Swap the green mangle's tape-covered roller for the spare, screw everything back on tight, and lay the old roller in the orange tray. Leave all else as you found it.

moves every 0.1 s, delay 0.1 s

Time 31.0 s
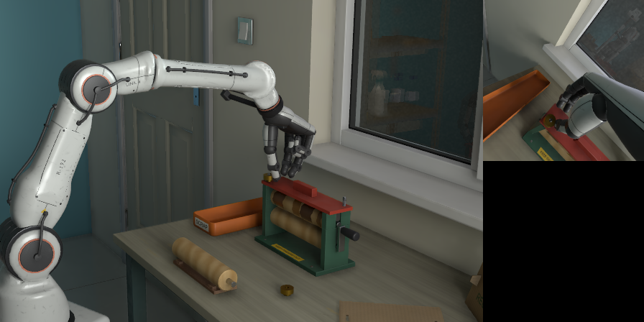C516 R529634707500600500569500573026t518540677i534588678m508587677r486560580l469560573e421565626

R495499517t504493499i500508500m500509500r500500505l501497504
R488499513t503491500i500507500r500499505l501496505
R483499508t503490501m501505501r500498510l501498507
R481499500t502489502r500498507
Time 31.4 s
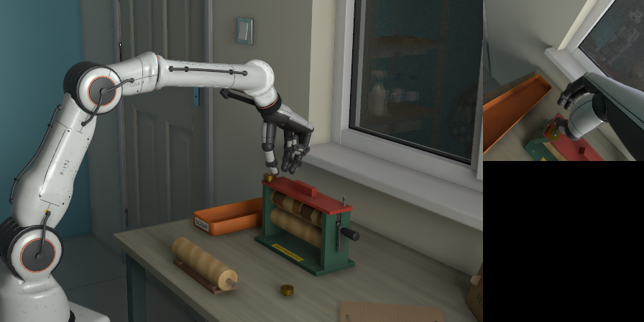C516 R527634714500600500569500573033t522542675i534597678m508596677r486559585l469556577e423567629

R481500493t501488502r500499506l501500503
R487500485t498487502l500500502
R494500481t496491501r500500502l500500503
R503500481t495494501
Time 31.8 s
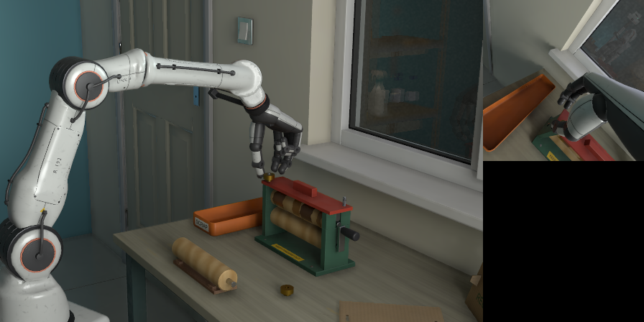C516 R521634711501600501569499572044t526532677i534597678m509597678r486557592l469556582e417564626

R510500484t495498500
R514499491t496502500
R516499497t497504500
R515499505t498506500
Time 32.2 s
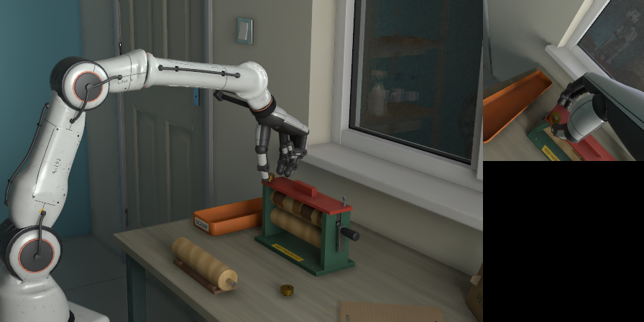C516 R525634706500600501569499572050t521526677i534597678m509597678r486557593l469556584e417563624

R511499512t499509499
R504500517t502510499
R497499519t505510499
R488499515t507506500
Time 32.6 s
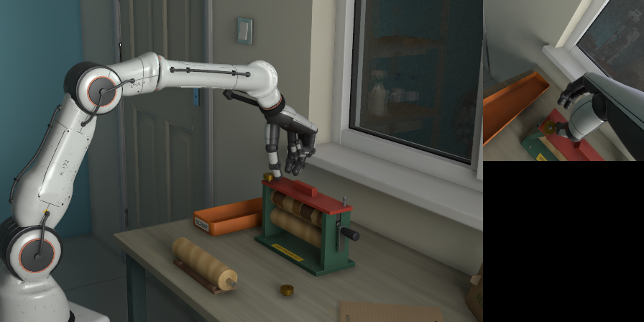C516 R530634711500600500569500573041t515535676i534597678m509597678r486557593l469556584e423566628

R481499511t508502500
R479499502t507497501
R481499494t504494501
R486499486t501492501
